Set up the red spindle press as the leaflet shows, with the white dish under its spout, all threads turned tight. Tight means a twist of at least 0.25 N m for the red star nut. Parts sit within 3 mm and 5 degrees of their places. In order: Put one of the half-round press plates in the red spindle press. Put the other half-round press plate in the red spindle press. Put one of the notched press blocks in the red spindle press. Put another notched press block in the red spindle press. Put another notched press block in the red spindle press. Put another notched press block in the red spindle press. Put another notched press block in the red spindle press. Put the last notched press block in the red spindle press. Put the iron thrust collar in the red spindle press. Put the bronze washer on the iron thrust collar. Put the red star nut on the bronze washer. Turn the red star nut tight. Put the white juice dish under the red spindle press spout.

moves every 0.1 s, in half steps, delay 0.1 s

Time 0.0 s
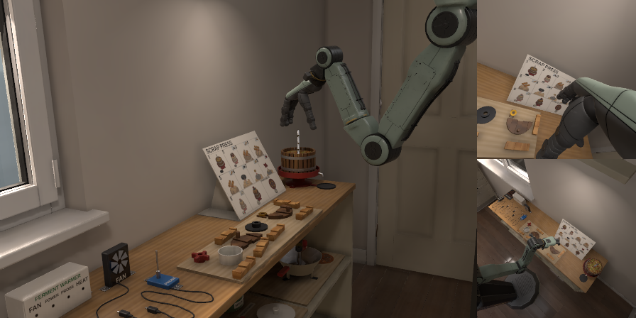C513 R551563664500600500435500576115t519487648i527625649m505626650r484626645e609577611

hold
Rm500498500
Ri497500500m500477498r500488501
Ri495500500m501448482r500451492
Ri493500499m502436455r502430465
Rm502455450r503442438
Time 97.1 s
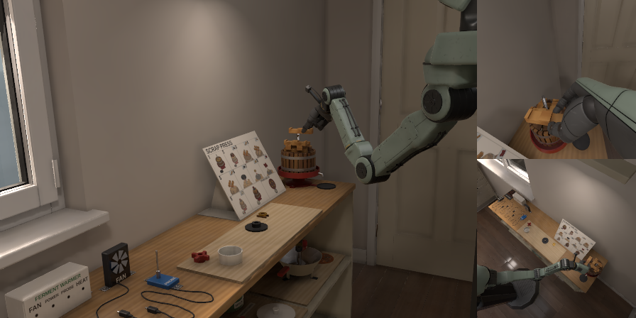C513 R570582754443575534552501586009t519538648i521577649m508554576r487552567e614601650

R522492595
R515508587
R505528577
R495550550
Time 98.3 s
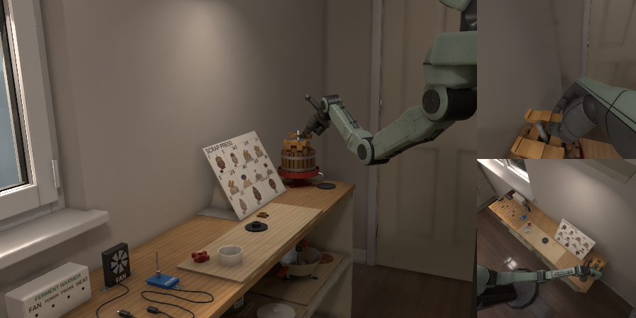C513 R573594782443574535551500586009t520538648i521577649m508554576r487552567e617589660

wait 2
R499504496498502500500
R497510493
R497514495
R498514498
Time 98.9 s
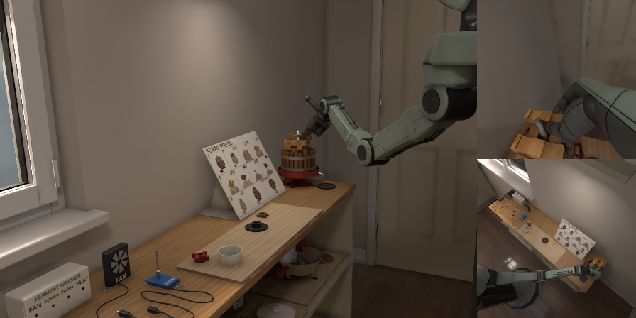C513 R573596781443575534552500585009t520538648i521577649m508554576r487552567e617590659

R500512500
R500510500t502512497i501488497
R500508500t500504499i500496499
R500506500t500499500i500501500
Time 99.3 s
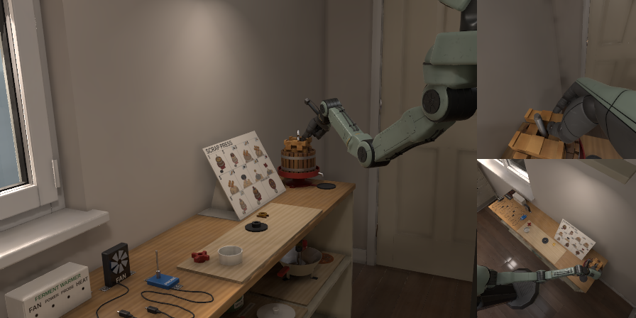C513 R572598781443575534552500585010t520537648i521578650m508554576r487552567e617591658

hold
Rt500499500
R500498500i500501500
R500496500t500498500i500502500
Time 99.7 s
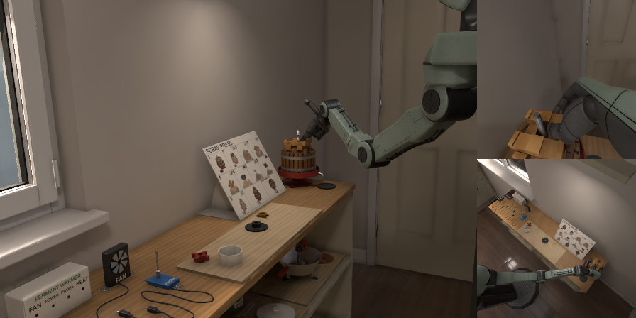C513 R573599781443575534552500585012t520535648i521579650m508554576r487552567e617591658

R500488500t500498500i500503500
R500480498t500496500i500502500m500499503r500499502
R500478498t500496500i499501500m500498508r500497507
R500480500m500498509r500497508
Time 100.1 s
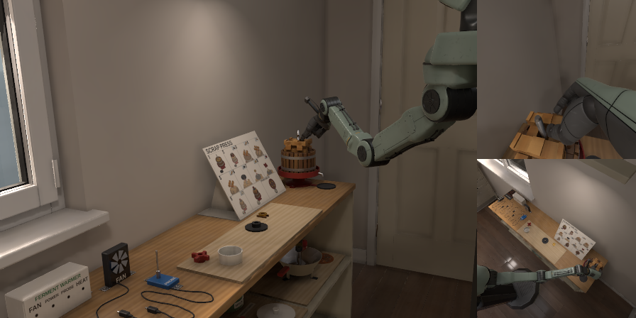C513 R573596781443575534552500585016t520532648i521582650m508554578r487551569e617591659

Rm500499508r500498508
Rm500500506r500499505
Rm500500503r500500504
R500500500i500501500m500501502
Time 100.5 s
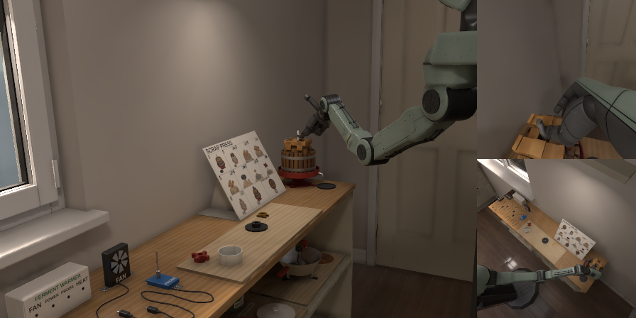C513 R573594781443575534552500585017t520531648i520582650m508552588r487548578e617590659

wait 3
Rt500498501i500502501
Rt500489502i499512502
Rt500475503i499524502
Rt500465500i500535499m500500501
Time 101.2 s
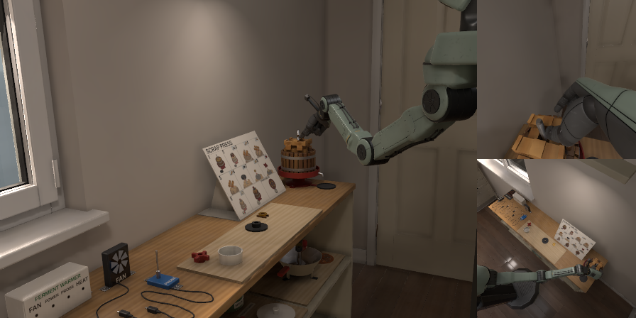C513 R573594781443575534552500585024t520527649i520587651m508553589r487549580e617590659

Rt500471498i500527497
Rt500481496i500516496
hold
Ri500502499
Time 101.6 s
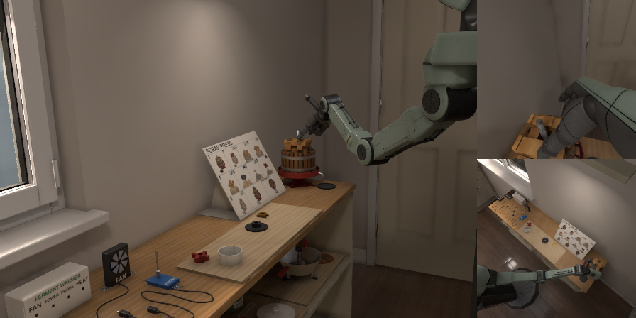C513 R573594781443575534552500585078t519491649i519623649m508553590r487549580e617590659

hold
hold
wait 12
R504490482t500508501i500490502
R508480463t500512501i500487502
